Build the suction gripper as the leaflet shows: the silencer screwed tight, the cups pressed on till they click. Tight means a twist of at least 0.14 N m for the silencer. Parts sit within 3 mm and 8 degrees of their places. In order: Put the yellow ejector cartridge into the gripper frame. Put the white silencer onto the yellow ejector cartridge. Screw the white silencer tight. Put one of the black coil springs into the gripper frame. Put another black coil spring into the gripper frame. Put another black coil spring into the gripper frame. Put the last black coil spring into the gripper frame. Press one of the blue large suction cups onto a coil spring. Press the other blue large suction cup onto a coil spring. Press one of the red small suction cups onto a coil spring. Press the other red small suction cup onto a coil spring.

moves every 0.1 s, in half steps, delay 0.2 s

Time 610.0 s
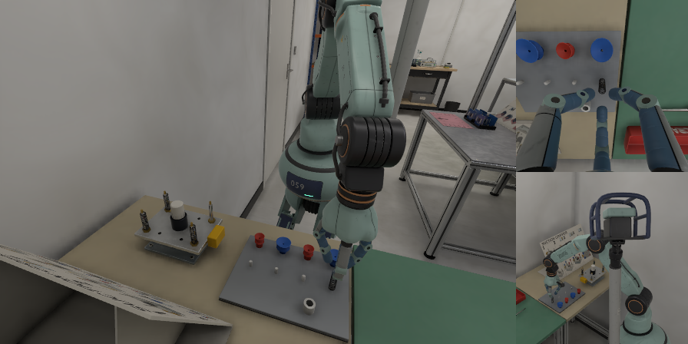C529 R541595334499600500566500425025t500479646i518510646m482510647e546480404

R498500500
hold
hold
hold
R500516500
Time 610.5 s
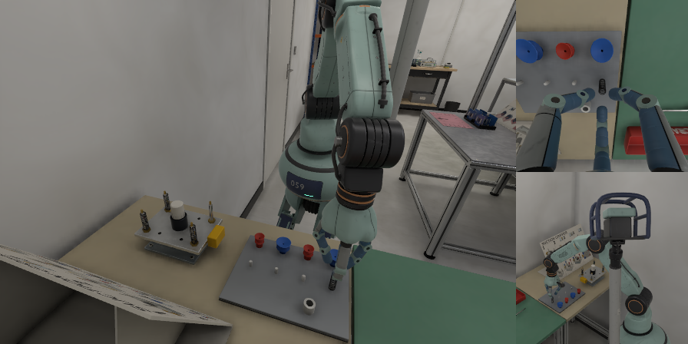C529 R541595334500600499566500425025t500479646i518510646m482510647e546480404

R500532500500500498500
R500536500
R500528498t500505500i496498500m505497500
R500518500t500510500m509495500
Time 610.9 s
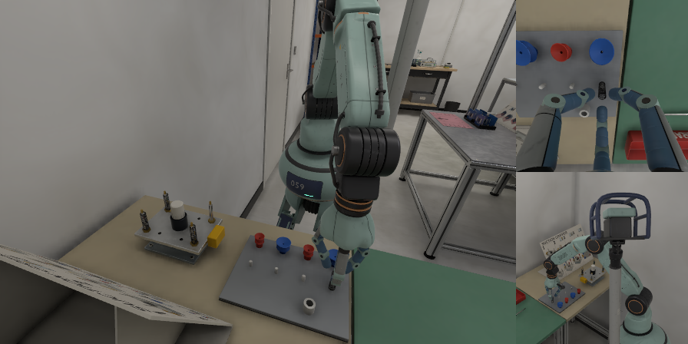C529 R541599334500600499566499425025t500479646i518510646m482510647e546481403

R500510500500500500500t500505500i496498500m505497500
Rt500505500i496497500m505497500
Rt500503500i496497500
Ri496497500
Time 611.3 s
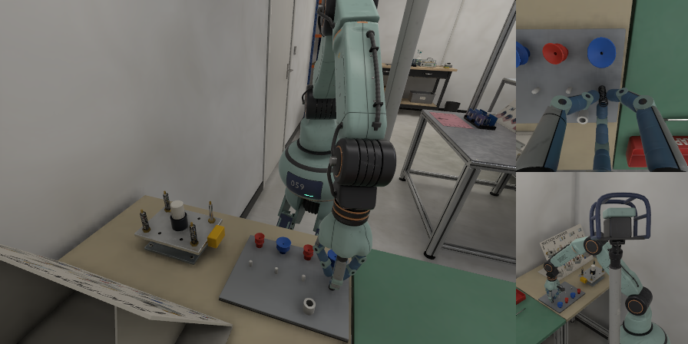C529 R541603334500600500566499425013t500487646i514508647m488507647e545483401

Rt500503498i495497497m506497496
Rt500507496i490495494m511494493
Rt500508495i489494492m512493492
R500498500t500509495i487493492m512493493
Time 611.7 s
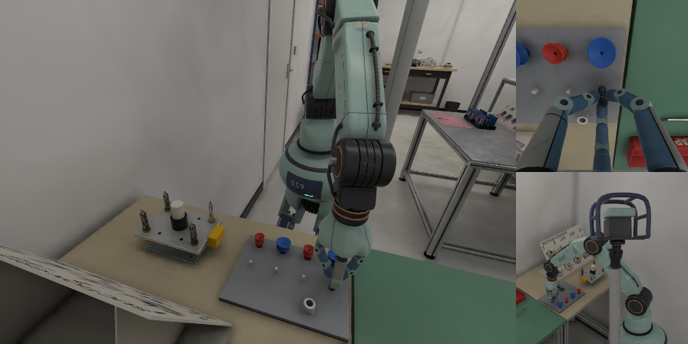C529 R541603334500600500566499425009t500488647i512507647m490506647e545483401

R500490500t500509495
R500478500
R498458500
R493442503
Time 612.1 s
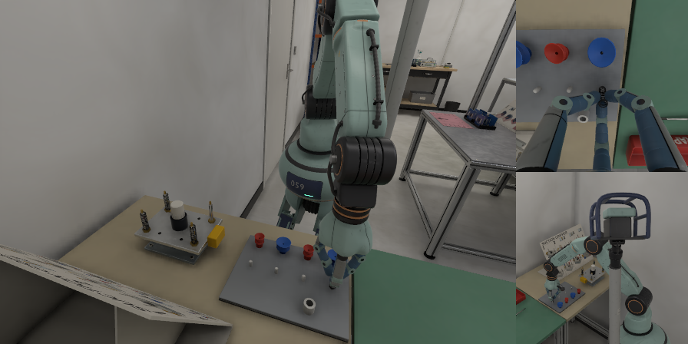C529 R541602334500600500566499425008t500489646i512507646m490505646e545483401

R471436518
R447434532
R431442542
R425454545
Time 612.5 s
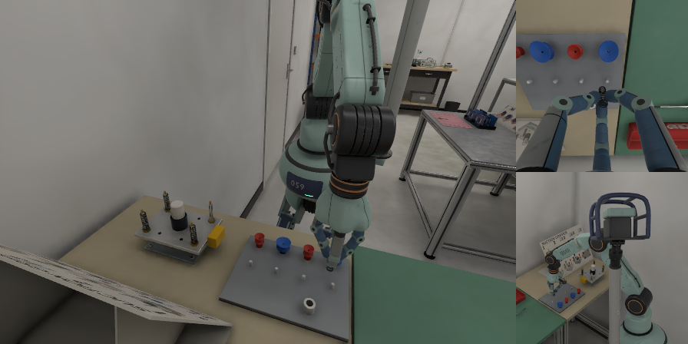C529 R537589336500600499566499425008t500489646i512507646m490505646e545477407

R419462546
R418468548502500502500
R418472548
R416472549
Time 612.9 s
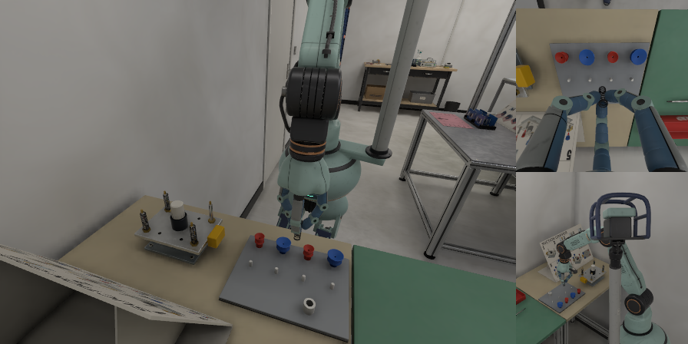C529 R520579346501600499566499425007t500489646i512507646m490505646e540470417

R416476549
R414478551i487492492m512495493
R416484551
R416486549
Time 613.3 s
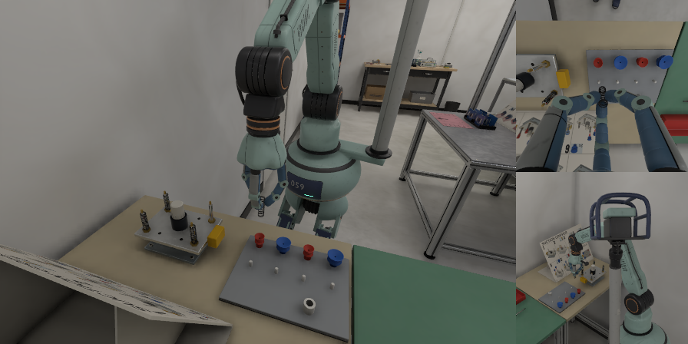C529 R501573357501600499566499425007t500489646i512507646m490505646e535467425

R416488549
R416494549
R430504540
R447512530
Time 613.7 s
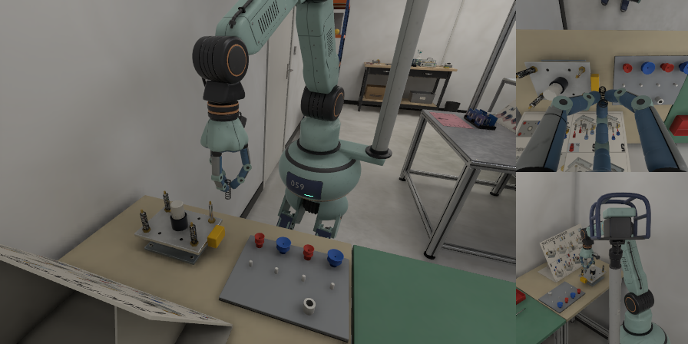C529 R482570368501600499566499425007t500489646i512506646m491505646e529466430

R474520515
R493524505
R500518500
R500510498
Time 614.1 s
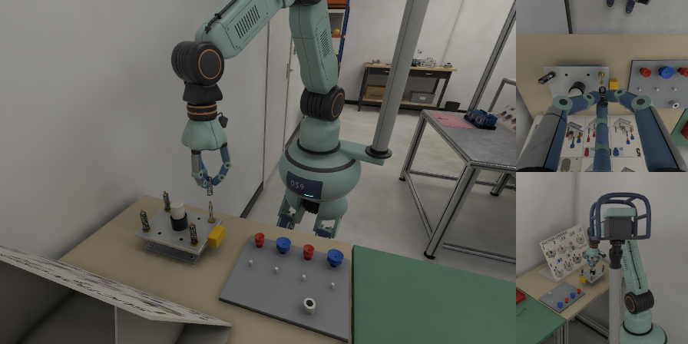C529 R473573373501600500566499425007t500489646i512506646m491505646e524468430

hold
hold
hold
R500508502
R498514502502500498500
